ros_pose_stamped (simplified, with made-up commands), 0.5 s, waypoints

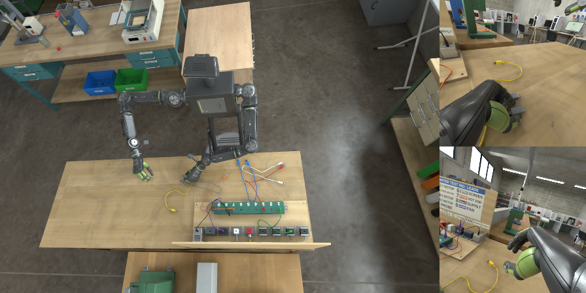R 495 -381 224, 42 45 -79, 88 0 47, 24, tips 15 27 124, 24 66 125, 6 67 125, -10 40 66, -21 39 59. L 431 -228 14, -18 -64 -74, -96 27 0, 12, tips 16 -28 124, 15 -66 126, 6 -43 74, -10 -40 66, -21 -39 60. Base. Camera 938 236 1492, -44 -14 -89, -2 99 -15
right_pose: {position: {x: 0.4953, y: -0.3814, z: 0.2239}, orientation: {x: 0.628, y: 0.706, z: 0.327, w: 0.008}}
right_gripper: {position: 0.0245}
right_thumb: {thumb_x: 0.0153, thumb_y: 0.0270, thumb_z: 0.1245}
right_index: {index_x: 0.0237, index_y: 0.0663, index_z: 0.1253}
right_middle: {middle_x: 0.0062, middle_y: 0.0666, middle_z: 0.1254}
right_ring: {ring_x: -0.0099, ring_y: 0.0402, ring_z: 0.0660}
right_little: {little_x: -0.0214, little_y: 0.0389, little_z: 0.0594}
left_pose: {position: {x: 0.4311, y: -0.2282, z: 0.0137}, orientation: {x: 0.564, y: -0.744, z: 0.218, w: 0.284}}
left_gripper: {position: 0.0121}
left_thumb: {thumb_x: 0.0160, thumb_y: -0.0277, thumb_z: 0.1245}
left_index: {index_x: 0.0153, index_y: -0.0664, index_z: 0.1256}
left_middle: {middle_x: 0.0062, middle_y: -0.0432, middle_z: 0.0745}
left_ring: {ring_x: -0.0096, ring_y: -0.0403, ring_z: 0.0663}
left_little: {little_x: -0.0211, little_y: -0.0392, little_z: 0.0598}
base: {forward: 0.0000, left: 0.0000, turn_left: 0.000}

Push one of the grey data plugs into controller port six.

right_pose: {position: {x: 0.4953, y: -0.3812, z: 0.2240}, orientation: {x: 0.628, y: 0.706, z: 0.327, w: 0.008}}
right_thumb: {thumb_x: 0.0152, thumb_y: 0.0271, thumb_z: 0.1245}
right_middle: {middle_x: 0.0062, middle_y: 0.0664, middle_z: 0.1253}
right_ring: {ring_x: -0.0099, ring_y: 0.0401, ring_z: 0.0665}
right_little: {little_x: -0.0205, little_y: 0.0388, little_z: 0.0594}
left_pose: {position: {x: 0.4308, y: -0.2283, z: 0.0106}, orientation: {x: 0.564, y: -0.744, z: 0.218, w: 0.283}}
left_gripper: {position: 0.0000}
left_thumb: {thumb_x: 0.0153, thumb_y: -0.0367, thumb_z: 0.1248}
left_index: {index_x: 0.0165, index_y: -0.0555, index_z: 0.1259}
left_ring: {ring_x: -0.0097, ring_y: -0.0404, ring_z: 0.0664}
left_little: {little_x: -0.0212, little_y: -0.0385, little_z: 0.0600}
base: {forward: -0.0001, left: -0.0001, turn_left: 0.000}
